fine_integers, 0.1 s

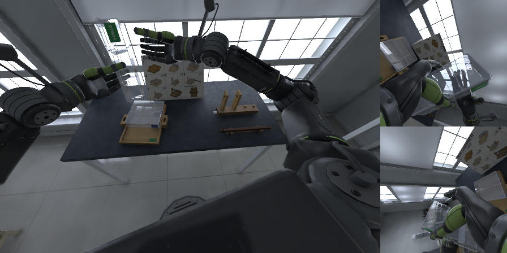R 552 -35 513, 23 94 24, 85 -8 -52, 96, tips 15 -15 122, 21 104 125, 4 109 124, -13 109 120, -28 107 100. L 515 44 457, 19 -97 13, -86 -10 49, 96, tips 15 6 124, 21 -110 121, 4 -105 125, -13 -108 121, -28 -108 100. Base. Camera 93 -24 660, 56 -20 -81, -34 -94 0
55151,-3486,51274,-13053,-5316,-10479,9600,1494,-1522,12159,2070,10434,12460,432,10921,12379,-1260,10918,12050,-2815,10746,10022,51455,4361,45660,13851,-6380,10075,9600,1520,572,12438,2090,-10961,12084,371,-10534,12534,-1260,-10802,12057,-2787,-10816,9971,0,0,0

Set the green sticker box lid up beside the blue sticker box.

55046,-6361,50231,-13666,-6396,-10629,9600,1476,-1529,12147,2089,10877,12228,438,10922,12378,-1254,10926,12052,-2809,10808,9978,51977,5123,42881,14408,-7907,9998,8325,1472,-732,12643,2097,-10306,12289,417,-9856,12618,-1190,-10448,12158,-2791,-10438,10156,-3,-5,-4
